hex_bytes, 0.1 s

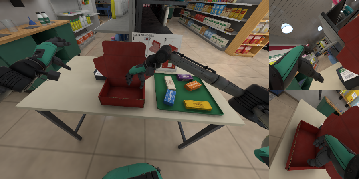R 12 340 372, -1 100 2, -91 -2 42, 57, tips 15 11 125, 21 82 126, 4 83 125, -12 83 122, -28 86 109. L -318 206 420, 6 58 81, -4 81 -58, 96, tips 15 12 123, 21 -106 124, 4 -106 125, -12 -107 122, -28 -104 102. Base. Camera 1267, 2 71 70, 100 -3 0

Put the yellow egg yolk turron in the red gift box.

7976FE7F380A7FA8DE5867FF7EC80080080D80080080C80080080D80080580D800800800800800800800000800800800800800800800800800800800800800800800800800800
